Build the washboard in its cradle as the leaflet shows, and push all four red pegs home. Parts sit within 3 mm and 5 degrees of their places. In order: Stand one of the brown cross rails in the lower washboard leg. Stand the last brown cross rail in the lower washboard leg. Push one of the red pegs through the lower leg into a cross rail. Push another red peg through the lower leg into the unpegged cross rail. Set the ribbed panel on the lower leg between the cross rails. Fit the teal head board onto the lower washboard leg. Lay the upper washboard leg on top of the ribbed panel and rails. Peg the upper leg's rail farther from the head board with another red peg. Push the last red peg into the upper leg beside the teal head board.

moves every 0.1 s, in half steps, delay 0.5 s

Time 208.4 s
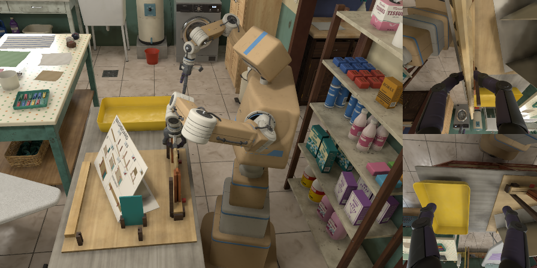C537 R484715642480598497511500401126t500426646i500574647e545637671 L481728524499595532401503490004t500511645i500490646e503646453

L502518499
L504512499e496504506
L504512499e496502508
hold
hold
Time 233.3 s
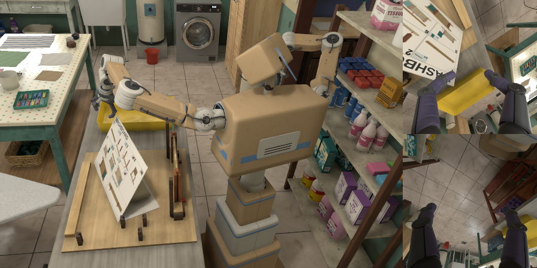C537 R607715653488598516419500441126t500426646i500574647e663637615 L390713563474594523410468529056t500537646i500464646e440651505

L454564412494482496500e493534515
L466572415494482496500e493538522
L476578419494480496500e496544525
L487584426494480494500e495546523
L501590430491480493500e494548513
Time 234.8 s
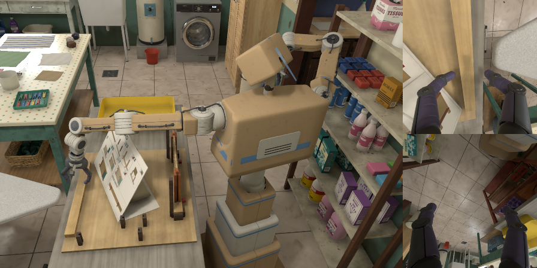C537 R607715653488598516419500441126t500426646i500574647e663637615 L371768508484599499402484490056t500537646i500464646e435682505

L502516495
L504536492
L506544492500498500500
L504540492
L502534495
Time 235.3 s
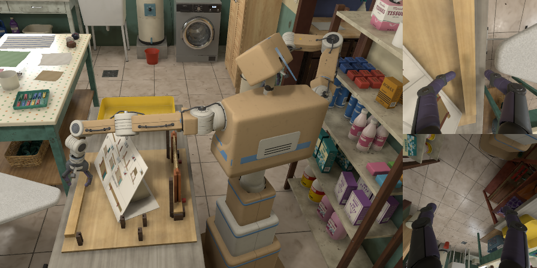C537 R607715653488598516419500441126t500426646i500574647e663637615 L371769507485599499402484490056t500537646i500464646e435682505

L501526497
L501514497
hold
L504496499
Lt500494500i500506501
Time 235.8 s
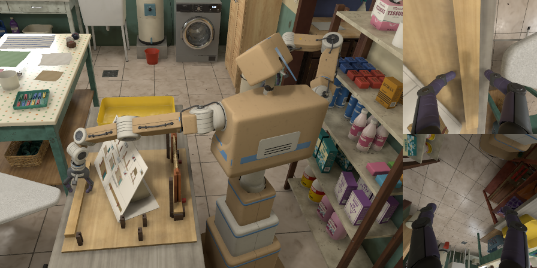C537 R607715653488598516419500441126t500426646i500574647e663637615 L371780506485599498402485489056t500537646i500464646e436690507

Lt500488500i500512500
Lt500488500i500512500
Li500512500
Lt500494498i500509498
Lt500482493i500526490
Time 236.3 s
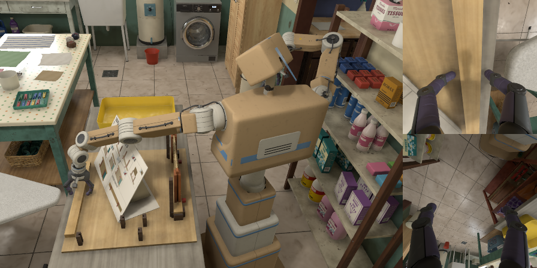C537 R607715653488598516419500441126t500426646i500574647e663637615 L371782505485599498402485489054t500535646i500464646e437692508

Lt500470486i500541478
Lt500469485i500543476
Lt500467484i500545474
Lt500467485
Lt500468485
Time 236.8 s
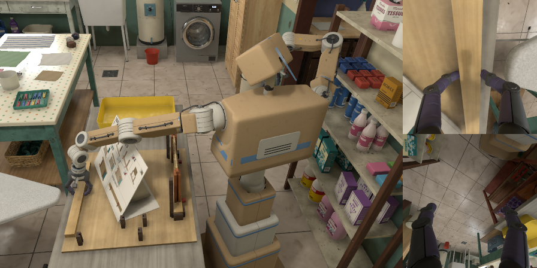C537 R607715653488598516419500441126t500426646i500574647e663637615 L371782505485599498402485489035t500526646i500474647e437692508

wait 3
L504478499
L504460499
L505452496
L508458497
L506470498
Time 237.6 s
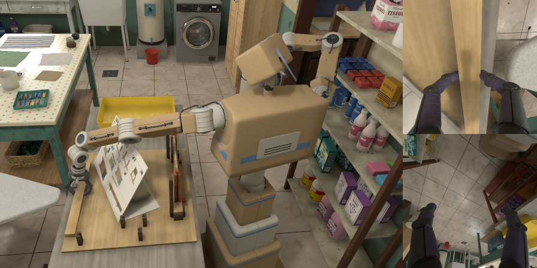C537 R607715653488598516419500441126t500426646i500574647e663637615 L371782505485599498402485489033t500525645i500475646e437692508

hold
hold
L506496498
hold
hold
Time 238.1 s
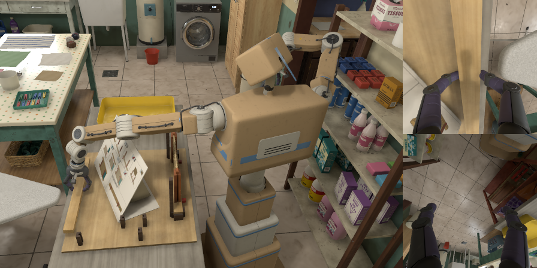C537 R607715653488598516419500441126t500426646i500574647e663637615 L371774505484599498402484489033t500524645i500475646e436685506

hold
hold
L504472505497500503500
L505450509
L507446502
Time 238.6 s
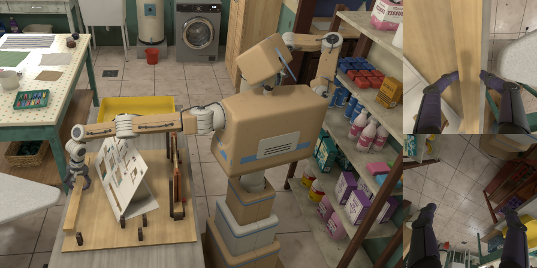C537 R607715653488598516419500441126t500426646i500574647e663637615 L371773505485599498402485489033t500524645i500475646e436685506

L506456492501500497500
L505474490503500497500
L503488497
hold
hold
hold
